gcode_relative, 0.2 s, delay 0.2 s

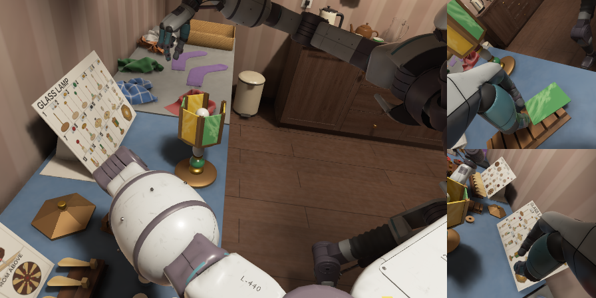R 801 -438 1069, 7 7 -100, 66 75 10, 3, tips 21 41 153, 24 75 155, 9 54 93. L 729 79 830, 8 3 -100, 46 89 6, 8, tips 21 -38 153, 23 -78 155, 9 -54 93. Base. Camera 618 588 1481, -4 -79 -61, -99 -6 14

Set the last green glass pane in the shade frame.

T1 G91 G1 X0.0 Y0.0 Z0.0 A0.0 B0.0 C0.0 S3.7
T2 G91 G1 X-23.1 Y9.8 Z7.9 A3.2 B-8.3 C-12.3 S8.2
